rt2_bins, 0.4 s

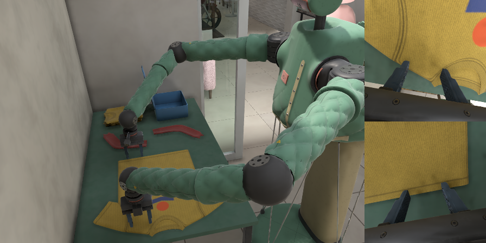R 849 -200 35, 0 0 -100, 100 0 0, 60. L 852 235 35, -1 0 -100, -100 1 1, 60. Base. Camera 791 1054 923, -13 -85 -50, -98 19 -7

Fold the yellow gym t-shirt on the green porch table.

0 128 128 125 128 128 128 116 128 128 126 128 128 128 116 128 128 128
